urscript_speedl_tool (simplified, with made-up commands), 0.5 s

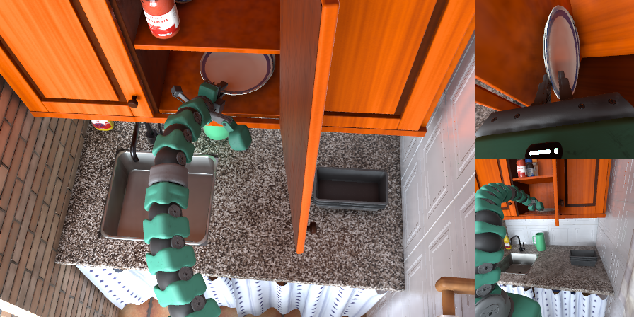R -135 1322 867, 37 51 77, 24 -86 45, 16. Camera 1844, -6 90 44, 100 7 0

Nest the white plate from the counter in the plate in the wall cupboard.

speedl(in_tool([0.000, 0.000, -0.062, 0.00, 0.00, 0.00]), a=5)
rq_move(219)
